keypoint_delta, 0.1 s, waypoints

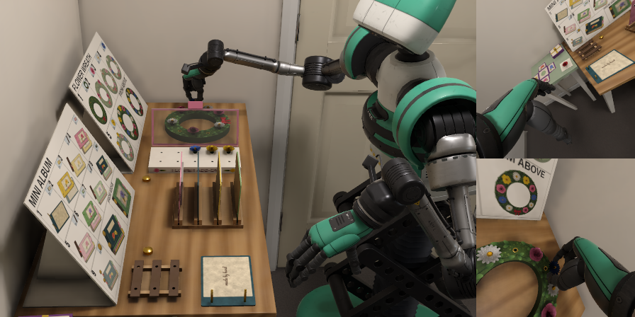R -114 864 1801, 6 100 5, -66 0 75, 15, tips 15 26 124, 15 68 125, 7 45 62, -10 43 56, -22 42 51. L 176 717 816, 0 100 0, 99 0 11, 96, tips 15 12 123, 21 -106 124, 4 -106 125, -13 -107 122, -28 -104 102. Base. Camera 924, 2 52 86, 100 -3 0

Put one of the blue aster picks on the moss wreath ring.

R497503499490500511510500488t501512497i502489497m500500501r500499501l501499500 L500500500 B500500500
